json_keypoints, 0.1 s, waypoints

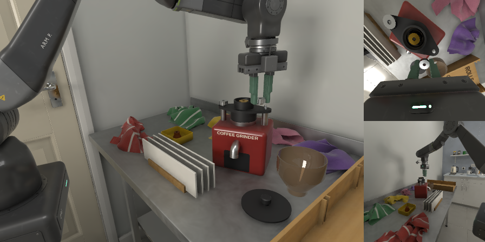R 703 -86 226, 1 0 -100, 98 -19 1, 25. Base. Camera 306 -564 396, 31 88 -35, 93 -36 -7
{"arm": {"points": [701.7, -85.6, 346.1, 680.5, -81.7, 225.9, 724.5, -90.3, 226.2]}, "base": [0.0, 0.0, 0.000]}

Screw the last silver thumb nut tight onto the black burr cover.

{"arm": {"points": [717.2, -79.5, 349.2, 702.0, -87.4, 229.2, 733.8, -71.6, 229.3]}, "base": [-0.5, 0.0, 0.000]}
